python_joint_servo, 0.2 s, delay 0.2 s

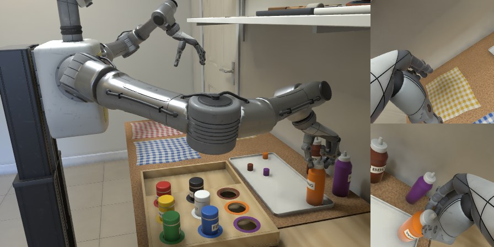R joints 55 64 -50 83 -122 61 -140, 724 -355 139, 0 0 -100, 99 -13 0, 26, tips 15 28 134, 26 70 135, 6 69 135, -10 44 67. L joints 55 79 -19 121 -103 95 -131, 513 291 373, 0 0 -100, -100 0 0, 104, tips 9 10 133, 25 -112 135, 6 -113 135, -11 -113 131. Torso joints 733. Base. Camera 135 -1095 568, 23 92 -32, 97 -26 -4
right.servo_j([0.957, 1.121, -0.874, 1.441, -2.136, 1.062, -2.442])
right.gripper.move(0.026)
right.move_thumb(0.015, 0.028, 0.134)
right.move_index(0.026, 0.070, 0.135)
right.move_middle(0.006, 0.069, 0.135)
right.move_ring(-0.010, 0.044, 0.067)
left.servo_j([0.962, 1.376, -0.333, 2.105, -1.795, 1.657, -2.285])
left.gripper.move(0.104)
left.move_thumb(0.009, 0.010, 0.133)
left.move_index(0.025, -0.112, 0.135)
left.move_middle(0.006, -0.113, 0.135)
left.move_ring(-0.011, -0.113, 0.131)
torso.move(0.733)
base.move(0.000, 0.000, 0.000)

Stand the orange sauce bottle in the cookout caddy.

right.servo_j([0.965, 1.127, -0.871, 1.446, -2.128, 1.072, -2.443])
right.gripper.move(0.011)
right.move_thumb(0.017, 0.046, 0.129)
right.move_index(0.025, 0.060, 0.132)
right.move_middle(0.006, 0.061, 0.132)
right.move_ring(-0.010, 0.045, 0.062)
left.servo_j([0.962, 1.377, -0.332, 2.106, -1.795, 1.656, -2.285])
